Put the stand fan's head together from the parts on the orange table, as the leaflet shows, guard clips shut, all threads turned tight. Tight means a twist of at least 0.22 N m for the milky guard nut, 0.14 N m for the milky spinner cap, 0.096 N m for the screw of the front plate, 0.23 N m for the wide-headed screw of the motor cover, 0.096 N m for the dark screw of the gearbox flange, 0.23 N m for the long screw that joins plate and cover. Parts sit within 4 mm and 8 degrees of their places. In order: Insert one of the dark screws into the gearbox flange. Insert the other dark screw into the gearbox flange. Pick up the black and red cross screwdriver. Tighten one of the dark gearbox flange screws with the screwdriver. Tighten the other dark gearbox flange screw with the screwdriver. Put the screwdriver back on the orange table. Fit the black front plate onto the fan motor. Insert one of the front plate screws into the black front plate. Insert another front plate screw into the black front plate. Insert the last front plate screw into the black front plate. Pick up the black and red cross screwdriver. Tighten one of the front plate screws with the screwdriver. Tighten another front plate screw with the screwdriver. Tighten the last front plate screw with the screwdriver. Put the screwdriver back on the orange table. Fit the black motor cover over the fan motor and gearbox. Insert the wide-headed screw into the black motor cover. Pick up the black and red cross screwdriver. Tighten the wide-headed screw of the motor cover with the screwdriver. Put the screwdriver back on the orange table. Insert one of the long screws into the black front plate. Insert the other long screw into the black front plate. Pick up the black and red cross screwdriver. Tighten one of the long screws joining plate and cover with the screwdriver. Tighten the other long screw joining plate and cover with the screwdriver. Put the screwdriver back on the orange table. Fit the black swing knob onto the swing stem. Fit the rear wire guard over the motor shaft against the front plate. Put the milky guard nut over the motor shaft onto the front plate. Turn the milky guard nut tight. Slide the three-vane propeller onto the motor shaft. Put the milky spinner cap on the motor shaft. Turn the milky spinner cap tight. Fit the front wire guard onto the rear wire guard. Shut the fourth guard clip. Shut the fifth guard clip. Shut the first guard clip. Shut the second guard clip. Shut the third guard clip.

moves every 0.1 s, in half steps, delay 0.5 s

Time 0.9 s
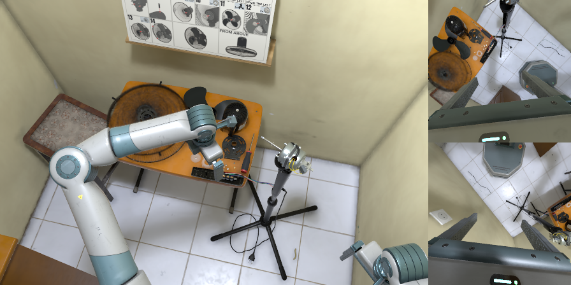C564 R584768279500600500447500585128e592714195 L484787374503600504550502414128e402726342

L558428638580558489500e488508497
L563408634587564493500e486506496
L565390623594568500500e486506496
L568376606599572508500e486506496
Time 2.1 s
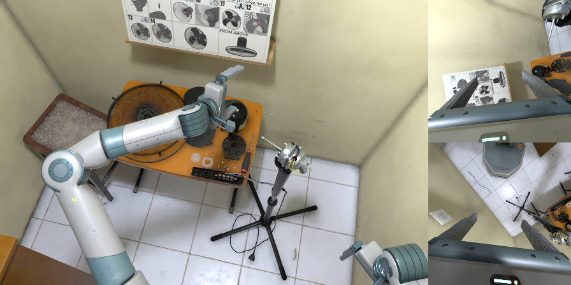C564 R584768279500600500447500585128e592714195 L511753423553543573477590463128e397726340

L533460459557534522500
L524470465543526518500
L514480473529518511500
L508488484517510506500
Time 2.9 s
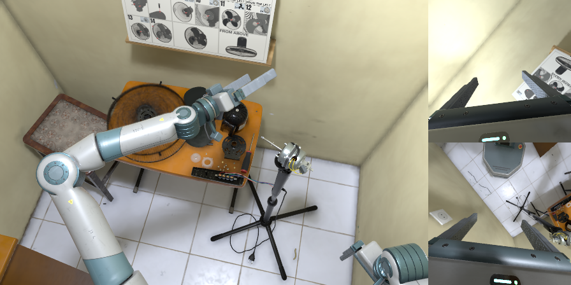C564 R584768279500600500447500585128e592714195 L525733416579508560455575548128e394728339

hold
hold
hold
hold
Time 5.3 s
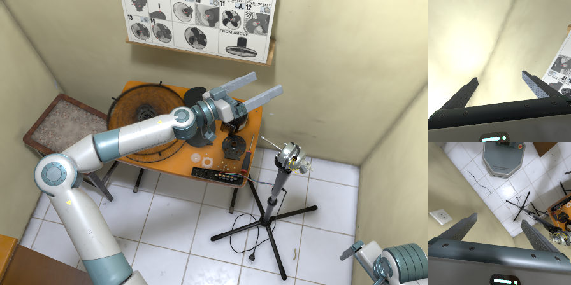C564 R584768279500600500447500585128e592714195 L530731406589503546458547578128e392729338

L482604390604564553500
L466626396604568556500
L445644407603572557500
L424658422601576561500
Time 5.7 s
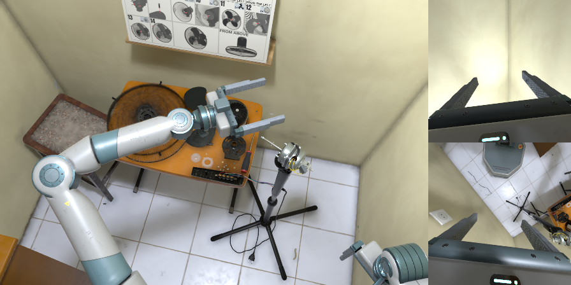C564 R584768279500600500447500585128e592714195 L533735391597507524477497597128e391730337

L403666440597578563500e493514500
L383668460594580565500e494514501
L366662480586578566500e493518503
L352650499578578568500e494512501
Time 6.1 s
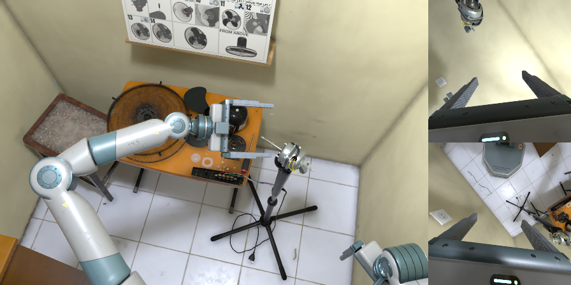C564 R584768279500600500447500585128e592714195 L529754375596529499519443580128e388732337

L342636512569574567500e496512502
L338618526561570569500e496512502
L338596533553566566500e498514503
L344576539543558563500e500514504
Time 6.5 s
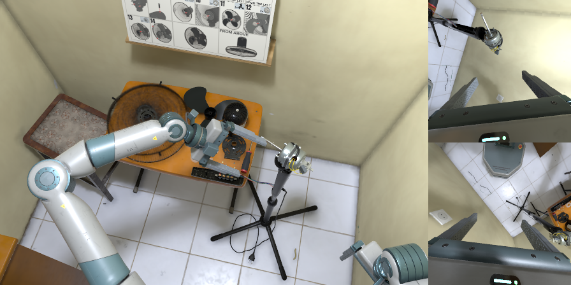C564 R584768279500600500447500585128e592714195 L513780367576564486565428525128e386734336

L354558541536552560500e500512504
L367540540530544554500e500512504
L384526534524538548500e501512506
L404516530517530541500e501512506
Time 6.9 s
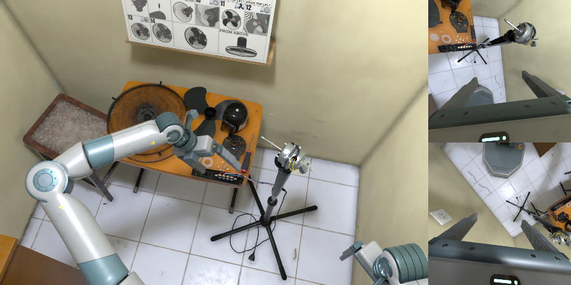C564 R584768279500600500447500585128e592714195 L488800370543590490585456473128e384735335

L424508523512522533500e503512507
L446504516508516524500e504506505
L467500508e502506504
L482498503
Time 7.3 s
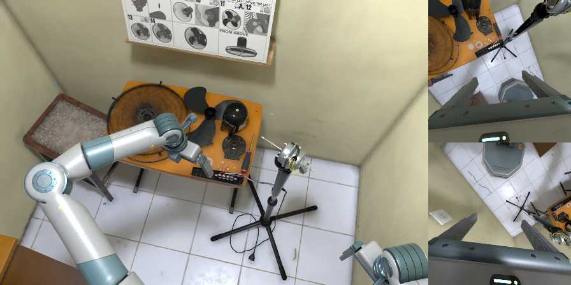C564 R584768279500600500447500585128e592714195 L467809377514599500583489445128e383737335

hold
hold
hold
hold
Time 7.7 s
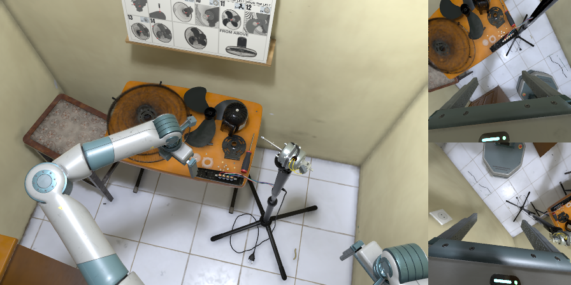C564 R584768279500600500447500585128e592714195 L457810381499600505577504436128e383737335

hold
hold
L500498496
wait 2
B502501500
B508504500
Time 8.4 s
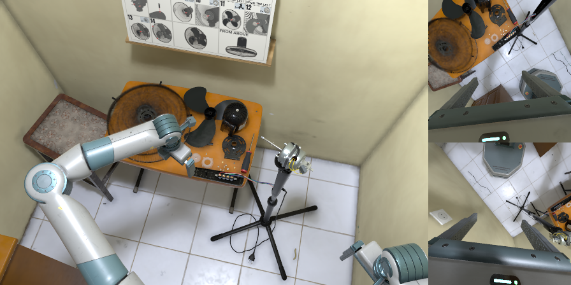C564 R584768279500600500447500585128e592714195 L456810381498600505576505436128e383737335

B517510500
B528517499
B537522499
B545527499
R501500498 B550530499
L499496497 B554532498
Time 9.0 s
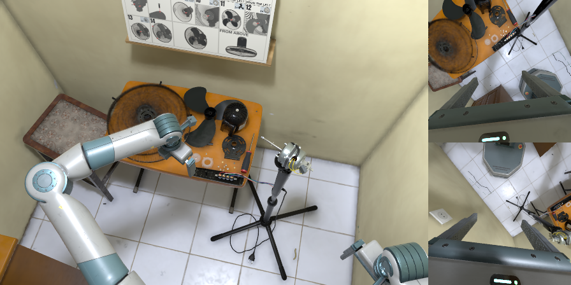C564 R586768282500600500447500585128e594714199 L457809383498600505576505436128e385737339

B556533499
B556533499
B553531499
B549528499
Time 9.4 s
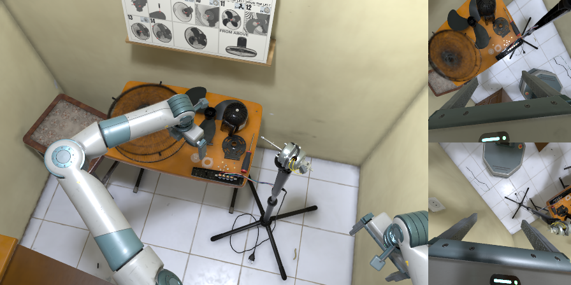C564 R596769302500600500447500585128e603715218 L468810404498600505576505435128e396738358

B543525499
B535521499
B526516499
B516510499
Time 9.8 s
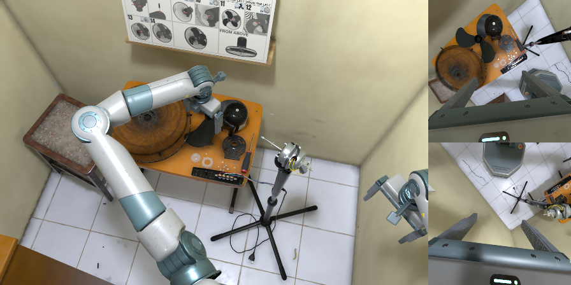C564 R610769326500600500448500585128e616714241 L482811428498600505576505435128e409737383

hold
hold
L494502491500500500463 B500500500
L478542491499496502500
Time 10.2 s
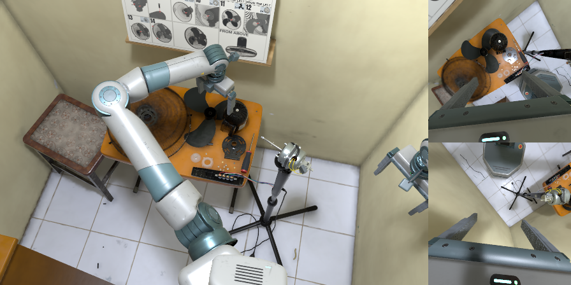C564 R618769341500600499448500585128e625714256 L491810445498600505576505435128e418737399

L460592492495490504460
L440626486494486506460
L429634477493484503460
L424636471496484500467
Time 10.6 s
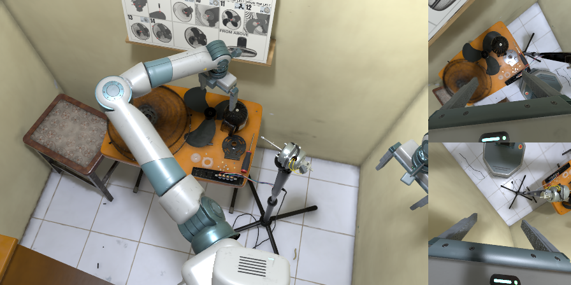C564 R619768341500600500448500585128e626714258 L491810445498600505576505435128e418737400

L425636470497484498464
L424638471499482497500
L424638471498482496500
L424638471499484494500
